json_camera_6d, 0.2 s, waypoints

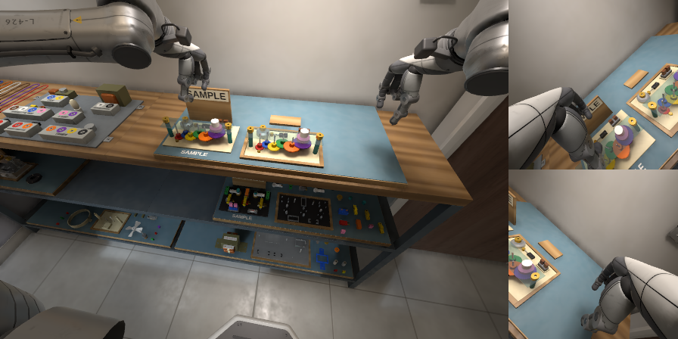R 307 -137 481, 0 68 74, -1 -74 68, 32, tips 13 18 134, 16 84 135, 7 47 80, -11 43 71. L -143 -192 533, 0 68 73, -34 69 -64, 30, tips 14 -18 123, 16 -83 125, 7 -47 80, -11 -43 71. Base. Camera 1296, 0 -68 -73
{"right": {"position": [0.307, -0.137, 0.481], "rotation": [-1.000, 0.004, -0.010, -0.010, -0.735, 0.678], "gripper": 0.032, "thumb": [0.013, 0.018, 0.134], "index": [0.016, 0.084, 0.135], "middle": [0.007, 0.047, 0.080], "ring": [-0.011, 0.043, 0.071]}, "left": {"position": [-0.143, -0.192, 0.533], "rotation": [0.942, 0.247, -0.227, -0.335, 0.688, -0.643], "gripper": 0.030, "thumb": [0.014, -0.018, 0.123], "index": [0.016, -0.083, 0.125], "middle": [0.007, -0.047, 0.080], "ring": [-0.011, -0.043, 0.071]}, "base": [0.000, 0.000, 0.000]}

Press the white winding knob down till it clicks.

{"right": {"position": [0.309, -0.137, 0.483], "rotation": [-1.000, 0.005, -0.008, -0.009, -0.734, 0.679], "gripper": 0.031, "thumb": [0.014, 0.018, 0.134], "index": [0.016, 0.084, 0.135], "middle": [0.007, 0.046, 0.079], "ring": [-0.011, 0.044, 0.071]}, "left": {"position": [-0.144, -0.192, 0.534], "rotation": [0.942, 0.247, -0.227, -0.335, 0.688, -0.643], "gripper": 0.031, "thumb": [0.014, -0.018, 0.123], "index": [0.016, -0.083, 0.125], "middle": [0.007, -0.047, 0.080], "ring": [-0.011, -0.044, 0.071]}, "base": [0.000, 0.000, 0.000]}
